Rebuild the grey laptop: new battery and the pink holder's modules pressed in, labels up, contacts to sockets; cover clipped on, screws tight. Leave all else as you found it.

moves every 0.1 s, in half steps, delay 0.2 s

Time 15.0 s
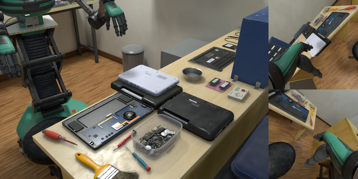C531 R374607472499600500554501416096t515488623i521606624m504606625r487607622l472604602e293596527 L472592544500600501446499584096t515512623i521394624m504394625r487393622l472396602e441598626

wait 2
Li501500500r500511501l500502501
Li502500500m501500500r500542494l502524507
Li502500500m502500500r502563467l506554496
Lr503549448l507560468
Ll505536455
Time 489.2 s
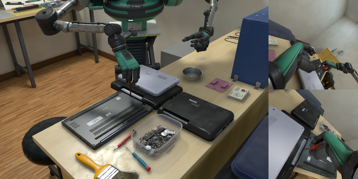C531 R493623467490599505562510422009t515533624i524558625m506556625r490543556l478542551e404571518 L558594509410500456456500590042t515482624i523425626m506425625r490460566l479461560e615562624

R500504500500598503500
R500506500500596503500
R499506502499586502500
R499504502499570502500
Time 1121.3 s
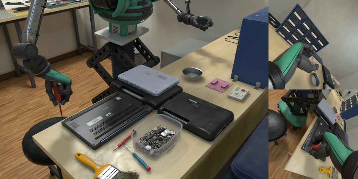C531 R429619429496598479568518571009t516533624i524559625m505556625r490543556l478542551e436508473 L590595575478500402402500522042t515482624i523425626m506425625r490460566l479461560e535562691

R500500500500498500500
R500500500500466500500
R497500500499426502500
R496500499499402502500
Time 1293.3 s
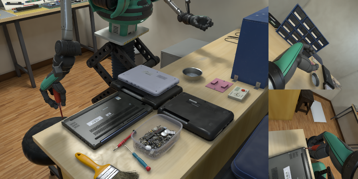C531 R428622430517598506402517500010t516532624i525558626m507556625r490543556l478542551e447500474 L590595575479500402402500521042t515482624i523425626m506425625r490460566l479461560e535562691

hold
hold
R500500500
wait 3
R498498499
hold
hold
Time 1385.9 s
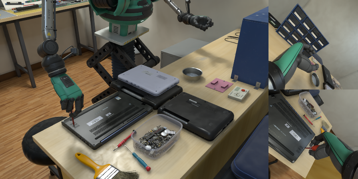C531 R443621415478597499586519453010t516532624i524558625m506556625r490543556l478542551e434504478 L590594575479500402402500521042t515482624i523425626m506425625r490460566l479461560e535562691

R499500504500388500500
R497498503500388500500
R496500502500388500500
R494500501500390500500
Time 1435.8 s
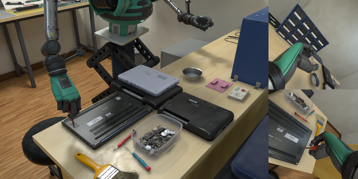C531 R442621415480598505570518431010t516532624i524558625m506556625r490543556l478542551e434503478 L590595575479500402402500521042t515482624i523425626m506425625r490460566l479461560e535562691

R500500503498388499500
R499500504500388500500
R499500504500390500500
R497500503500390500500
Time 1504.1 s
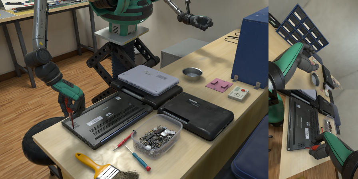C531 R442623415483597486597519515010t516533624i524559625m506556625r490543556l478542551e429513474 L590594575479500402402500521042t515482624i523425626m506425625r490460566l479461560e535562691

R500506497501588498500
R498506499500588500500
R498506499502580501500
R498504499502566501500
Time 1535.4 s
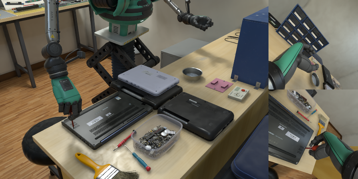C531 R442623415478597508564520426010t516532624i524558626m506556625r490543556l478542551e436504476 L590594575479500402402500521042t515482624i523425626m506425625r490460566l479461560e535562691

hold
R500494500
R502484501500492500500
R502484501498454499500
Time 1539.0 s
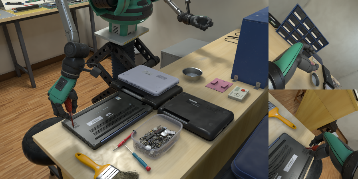C531 R441623415504597523434520428010t516532624i524558626m507556625r490543556l478542551e433508475 L590594575479500402402500521042t515482624i523425626m506425625r490460566l479461560e535562691

hold
hold
R500502500500508500500
R500504500500522500500
R499504502500540500500t502517495i498492496m499496498
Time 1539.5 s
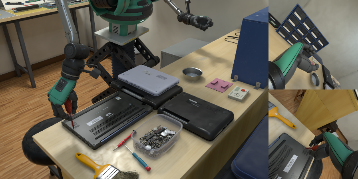C531 R441623415504597523434520428010t516532624i524558626m507556625r490543556l478542551e433508475 L590595575479500402402500521042t515482624i523425626m506425625r490460566l479461560e535562691

R500504503500556500500
R497504503502570501500
R497504503503582500500
R497506503501588498500
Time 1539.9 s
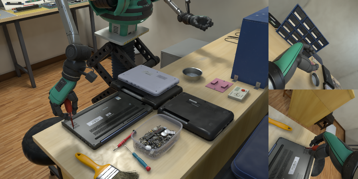C531 R441623415510597521417520447010t516533624i524558625m506556625r490543556l478542551e433510473 L590595575479500402402500521042t515482624i523425626m506425625r490460566l479461560e535562691

R499504504500588500500
R499504504502580501500
R500506503503566500500
R500506503501546498500
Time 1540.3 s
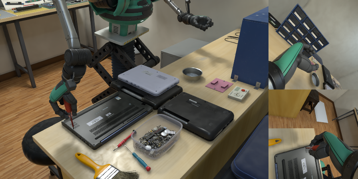C531 R441623416520597511402520504010t516533624i524559625m506556625r490543556l478542551e434515470 L590595575479500402402500521042t515482624i523425626m506425625r490460566l479461560e535562691

R499504502500522500500
hold
hold
R500506500500504500500
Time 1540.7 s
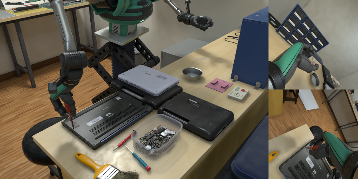C531 R441623416523597504409520537010t516533624i524559625m506556625r490543556l478542551e434518468 L590595575479500402402500521042t515482624i523425626m506425625r490460566l479461560e535562691

R502506501500516500500
R502504501502530501500
R502506501503548500500
R502506501501562498500
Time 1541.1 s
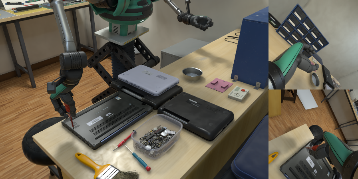C531 R441623416523597503411520541010t516533624i524559625m506556625r490543556l478542551e434519468 L590595575479500402402500521042t515482624i523425626m506425625r490460566l479461560e535562691

R502506501500576500500
R503506503502586501500
R502504501503590500500
R502506501501586498500
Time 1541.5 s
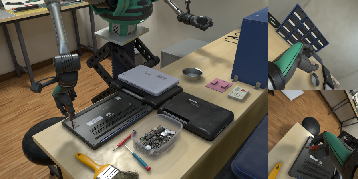C531 R441623416522597493436520574009t516533624i524559625m506556625r490543556l478542551e433522467 L590595575479500402402500521042t515482624i523425626m506425625r490460566l479461560e535562691

R502506501500574500500
R502504501500558500500
R500504500501534498500
hold
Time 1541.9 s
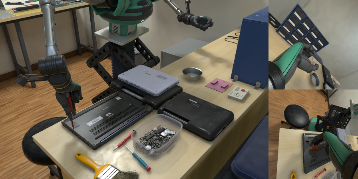C531 R442623416514597482489520597009t516533624i524559625m506556625r490543556l478542551e432523467 L590595575479500402402500521042t515482624i523425626m506425625r490460566l479461560e535562691

Rt501516495
hold
R500506500500502500500
R502506501500516500500
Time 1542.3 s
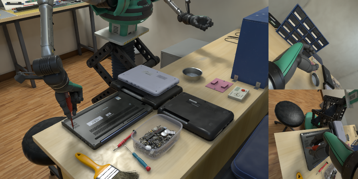C531 R441623416512597480504520598010t516533624i524559625m506556625r490543556l478542551e432523467 L590595575479500402402500521042t515482624i523425626m506425625r490460566l479461560e535562691

R502504501502532501500
R503504500502548501500
R504506501500562500500
R504506501500576500500
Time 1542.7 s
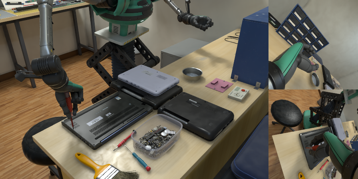C531 R442623416509597479515520597010t516533624i524559625m506556625r490543556l478542551e431523468 L590595575479500402402500521042t515482624i523425626m506425625r490460566l479461560e535562691

R504504501501586498500
R503504500501588498500
R503506500501586498500
R503506500501574498500
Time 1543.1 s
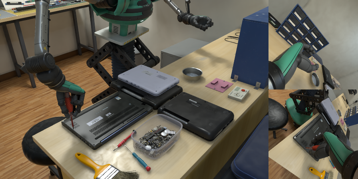C531 R442623416497597476561520577010t516533624i524559625m506556625r490543556l478542551e430519470 L590595575479500402402500521042t515482624i523425626m506425625r490460566l479461560e535562691

R503506500501558498500
R502506501500534500500
hold
hold
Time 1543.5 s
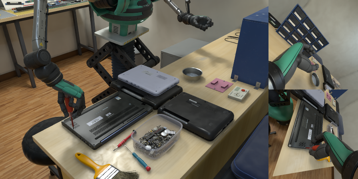C531 R442623416486597481591520535010t515533624i524558625m506556625r490543556l478542551e429515473 L590595575479500402402500521042t515482624i523425626m506425625r490460566l479461560e535562691

hold
R500506500501508498500
R501504498503524500500
R503506497503540500500
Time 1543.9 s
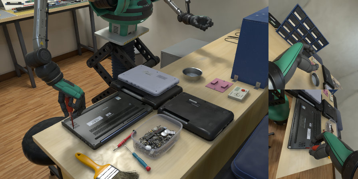C531 R442623416485597481593521530010t515533624i524558625m506556625r490543556l478542551e429514474 L590595575479500402402500521042t515482624i523425626m506425625r490460566l479461560e535562691

R503506497503556500500
R503506497500570500500
R503504497500582500500
R503504497502588501500
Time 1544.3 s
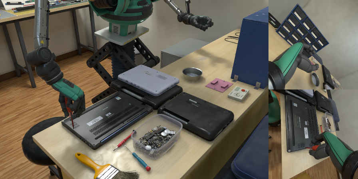C531 R442623416480597487598520504010t515533624i524558625m506556625r490543556l478542551e430512475 L590595575479500402402500521042t515482624i523425626m506425625r490460566l479461560e535562691

R504506495503588500500
R503506497500580500500
R501506498500568500500
R501506498500546500500
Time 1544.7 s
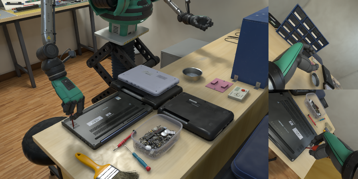C531 R443623415476597501583521448010t515533624i524558625m506556625r490543556l478542551e434506476 L590594575479500402402500521042t515482624i523425626m506425625r490460566l479461560e535562691

R501506498501522498500
hold
hold
hold
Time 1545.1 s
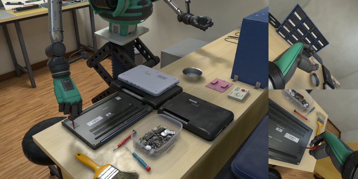C531 R443623415477597509560521423009t515533624i524558625m506556625r490543556l478542551e437503476 L590595575479500402402500521042t515482624i523425626m506425625r490460566l479461560e535562691

R502494501
R502484501500492500500
R500482500498454499500
R500490503498414499500
R499498504500394500500
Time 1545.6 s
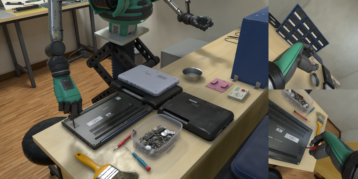C531 R443622415477597509561521424010t516533624i524559625m506556625r490543556l478542551e438502477 L590595575479500402402500521042t515482624i523425626m506425625r490460566l479461560e535562691

R498500506500390500500
R496500505500388500500
R496500505498388499500
R495500503500388500500
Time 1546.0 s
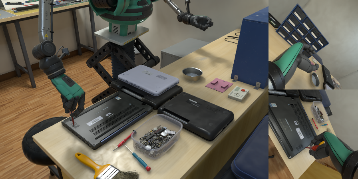C531 R443621415477597492596521481010t516533624i524559625m506556625r490543556l478542551e432507477 L590594575479500402402500521042t515482624i523425626m506425625r490460566l479461560e535562691

R496500502500390500500
R494500501500390500500
R493500499499390502500
R493500499499388502500
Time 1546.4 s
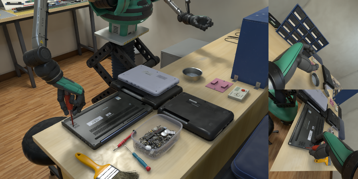C531 R442621416491597477579521557010t516533624i524559625m506556625r490543556l478542551e430515472 L590594575478500402402500522042t515482624i523425626m506425625r490460566l479461560e535562691

R496500499499388502500
R494500498499390502500
R495500496499390502500
R497500497499388502500
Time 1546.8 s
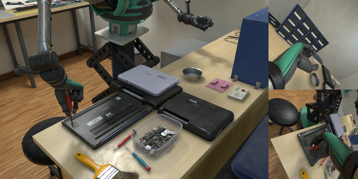C531 R442621416510597477513521597010t516533624i524559625m506556625r490543556l478542551e432520468 L590594575479500402402500521042t515482624i523425626m506425625r490460566l479461560e535562691

R498500496499388502500
R499498494499390502500
R499498494499390502500
R500500497497388500500
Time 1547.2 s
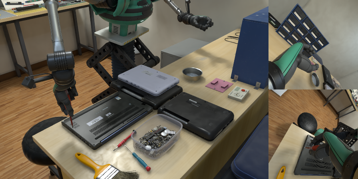C531 R441621415523597492438521576010t516533624i524559625m506556625r490543556l478542551e433520468 L590594575479500402402500521042t515482624i523425626m506425625r490460566l479461560e535562691

R501500496497388500500
R503500497497390500500
R503500497497390500500
R504500498497390500500
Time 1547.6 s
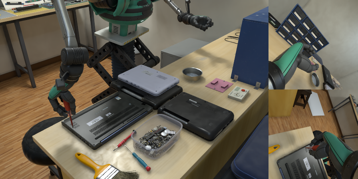C531 R441621415522597511402521506010t516533624i524559625m506556625r490543556l478542551e434514470 L590594575479500402402500521042t515482624i523425626m506425625r490460566l479461560e535562691

R504500498497398500500
R503500500498436499500
R502500501498476499500
hold
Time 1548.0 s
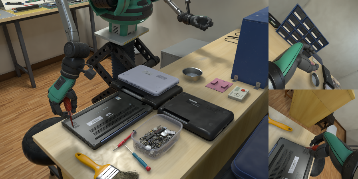C531 R441621415507597522427521435010t516533624i524559625m506556625r490543556l478542551e433508475 L590594575479500402402500521042t515482624i523425626m506425625r490460566l479461560e535562691

hold
R499502502
R499504502
R500504503
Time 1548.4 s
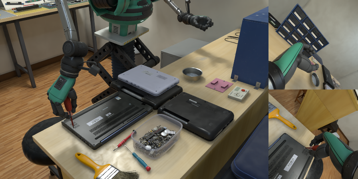C531 R441622415505597523435521427010t516533624i524559625m506556625r490543556l478542551e433507476 L590595575479500402402500521042t515482624i523425626m506425625r490460566l479461560e535562691

hold
R500504500
R500504500
R500504500
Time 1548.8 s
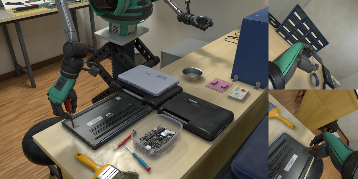C531 R441622415506597522434521427010t516533624i524559625m506556625r490543556l478542551e433507476 L590594575479500402402500521042t515482624i523425626m506425625r490460566l479461560e535562691

hold
hold
hold
R500500500500508500500
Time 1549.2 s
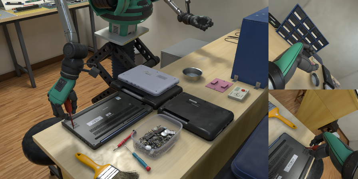C531 R441623415506597522434521427010t516533624i524559625m506556625r490543556l478542551e433507475 L590594575479500402402500521042t515482624i523425626m506425625r490460566l479461560e535562691

R500502503500522500500
R500504503502540501500
R500506503502556501500t502517494i497491497
R497506503500570500500
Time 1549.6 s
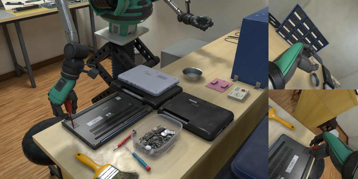C531 R441623415508597522427520435009t516533624i524559625m506556625r490543556l478542551e433508475 L590594575479500402402500521042t515482624i523425626m506425625r490460566l479461560e535562691

R499506504501580498500
R499506504503586500500
R499506504503588500500
R499506504503580500500
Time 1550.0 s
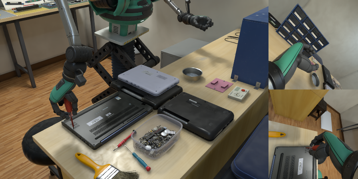C531 R441623416518597514404521480010t516533624i523559625m505556625r490543556l478542551e434512472 L590595575479500402402500521042t515482624i523425626m506425625r490460566l479461560e535562691

R499506504503566500500
R500504503502546501500
R500506503500522500500
hold
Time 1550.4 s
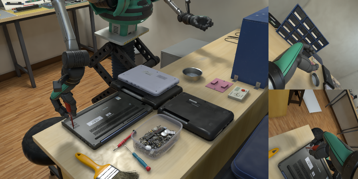C531 R441623416523597504407521532010t516533624i523559625m505556625r490543556l478542551e434517469 L590595575479500402402500521042t515482624i523425626m506425625r490460566l479461560e535562691

hold
hold
R500506500503508500500
R500504500503524500500
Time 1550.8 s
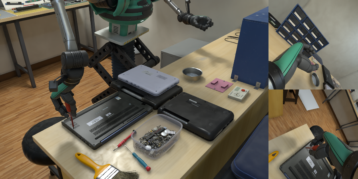C531 R441623416523597502409521537010t516533624i523559625m505556625r490543556l478542551e434517468 L590595575479500402402500521042t515482624i523425626m506425625r490460566l479461560e535562691

R500506500502540501500
R500506500500554500500
R500506503500570500500
R500506503502582501500
